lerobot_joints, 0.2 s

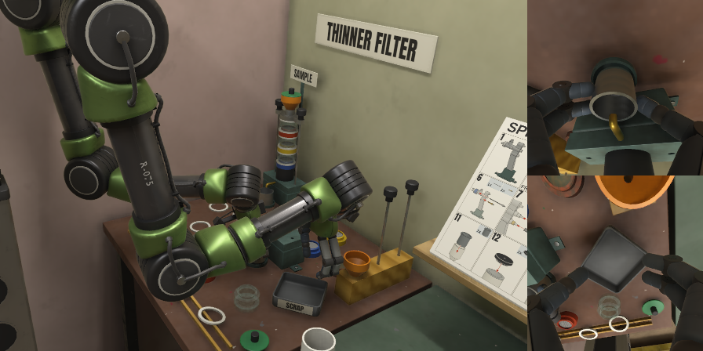R joints 9 4 106 42 -105 105, 490 -211 92, 0 0 -100, -18 -98 0, 62, tips 0 -40 139, 12 39 139, -12 39 139. L joints -45 6 93 -43 -101 -68, 461 -28 31, 24 -8 -97, 34 94 1, 41, tips 0 29 129, 12 -29 130, -12 -29 130. Torso joints 659. Base. Camera -112 -847 695, 52 74 -42, 83 -56 5
{"right_j1.pos": 8.6, "right_j2.pos": 4.4, "right_j3.pos": 106.4, "right_j4.pos": 41.7, "right_j5.pos": -104.8, "right_j6.pos": 105.0, "right_grip.pos": 49, "right_thumb_x.pos": 0.0, "right_thumb_y.pos": -40.1, "right_thumb_z.pos": 138.6, "right_index_x.pos": 11.5, "right_index_y.pos": 38.7, "right_index_z.pos": 139.0, "right_middle_x.pos": -11.5, "right_middle_y.pos": 38.8, "right_middle_z.pos": 139.0, "left_j1.pos": -44.6, "left_j2.pos": 6.2, "left_j3.pos": 92.6, "left_j4.pos": -43.2, "left_j5.pos": -101.4, "left_j6.pos": -68.0, "left_grip.pos": 33, "left_thumb_x.pos": 0.0, "left_thumb_y.pos": 29.3, "left_thumb_z.pos": 129.2, "left_index_x.pos": 11.5, "left_index_y.pos": -29.1, "left_index_z.pos": 130.4, "left_middle_x.pos": -11.5, "left_middle_y.pos": -29.2, "left_middle_z.pos": 130.4, "t1.pos": 658.9, "forward.pos": 0.0, "left.pos": 0.0, "turn_left.pos": 0.0}

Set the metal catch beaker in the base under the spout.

{"right_j1.pos": 8.6, "right_j2.pos": 4.5, "right_j3.pos": 106.4, "right_j4.pos": 41.7, "right_j5.pos": -104.8, "right_j6.pos": 105.0, "right_grip.pos": 49, "right_thumb_x.pos": 0.0, "right_thumb_y.pos": -39.9, "right_thumb_z.pos": 138.7, "right_index_x.pos": 11.5, "right_index_y.pos": 38.0, "right_index_z.pos": 139.6, "right_middle_x.pos": -11.5, "right_middle_y.pos": 38.1, "right_middle_z.pos": 139.7, "left_j1.pos": -44.6, "left_j2.pos": 6.2, "left_j3.pos": 91.7, "left_j4.pos": -43.1, "left_j5.pos": -100.7, "left_j6.pos": -67.3, "left_grip.pos": 21, "left_thumb_x.pos": 0.0, "left_thumb_y.pos": 23.5, "left_thumb_z.pos": 127.1, "left_index_x.pos": 11.5, "left_index_y.pos": -24.4, "left_index_z.pos": 128.8, "left_middle_x.pos": -11.5, "left_middle_y.pos": -24.5, "left_middle_z.pos": 128.8, "t1.pos": 658.9, "forward.pos": 0.0, "left.pos": 0.0, "turn_left.pos": 0.0}
